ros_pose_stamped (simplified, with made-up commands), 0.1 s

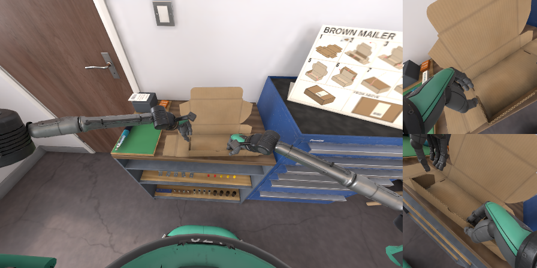R 460 -110 818, -8 20 -98, 96 26 -2, 0, tips 16 40 123, 21 53 125, 4 51 123, -12 48 121, -28 50 109. L 516 90 857, -9 -25 -96, -99 7 8, 27, tips 15 -26 125, 21 -68 126, 4 -68 125, -13 -69 121, -27 -70 109. Base. Head 3 45. Camera 110 5 1349, 65 4 -76, 5 -100 0
right_pose: {position: {x: 0.4602, y: -0.1099, z: 0.8183}, orientation: {x: -0.604, y: -0.790, z: -0.057, w: 0.091}}
right_gripper: {position: 0.0000}
right_thumb: {thumb_x: 0.0158, thumb_y: 0.0396, thumb_z: 0.1231}
right_index: {index_x: 0.0214, index_y: 0.0526, index_z: 0.1253}
right_middle: {middle_x: 0.0044, middle_y: 0.0507, middle_z: 0.1234}
right_ring: {ring_x: -0.0122, ring_y: 0.0476, ring_z: 0.1209}
right_little: {little_x: -0.0278, little_y: 0.0501, little_z: 0.1093}
left_pose: {position: {x: 0.5157, y: 0.0899, z: 0.8571}, orientation: {x: 0.681, y: -0.720, z: 0.061, w: 0.121}}
left_gripper: {position: 0.0272}
left_thumb: {thumb_x: 0.0153, thumb_y: -0.0256, thumb_z: 0.1246}
left_index: {index_x: 0.0208, index_y: -0.0676, index_z: 0.1256}
left_middle: {middle_x: 0.0039, middle_y: -0.0681, middle_z: 0.1251}
left_ring: {ring_x: -0.0128, ring_y: -0.0688, ring_z: 0.1215}
left_little: {little_x: -0.0274, little_y: -0.0703, little_z: 0.1090}
base: {forward: 0.0000, left: 0.0000, turn_left: 0.000}
head: {pan: 0.055, tilt: 0.791}

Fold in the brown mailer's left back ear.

right_pose: {position: {x: 0.4583, y: -0.1102, z: 0.8101}, orientation: {x: -0.604, y: -0.790, z: -0.051, w: 0.095}}
right_thumb: {thumb_x: 0.0169, thumb_y: 0.0709, thumb_z: 0.1070}
right_index: {index_x: 0.0185, index_y: 0.0291, index_z: 0.1133}
right_middle: {middle_x: 0.0047, middle_y: 0.0458, middle_z: 0.1212}
right_ring: {ring_x: -0.0113, ring_y: 0.0436, ring_z: 0.1192}
right_little: {little_x: -0.0276, little_y: 0.0509, little_z: 0.1093}
left_pose: {position: {x: 0.5234, y: 0.1130, z: 0.8717}, orientation: {x: 0.681, y: -0.719, z: 0.084, w: 0.106}}
left_gripper: {position: 0.0273}
left_thumb: {thumb_x: 0.0157, thumb_y: -0.0253, thumb_z: 0.1247}
left_middle: {middle_x: 0.0039, middle_y: -0.0673, middle_z: 0.1256}
left_ring: {ring_x: -0.0127, ring_y: -0.0688, ring_z: 0.1214}
left_little: {little_x: -0.0274, little_y: -0.0702, little_z: 0.1090}
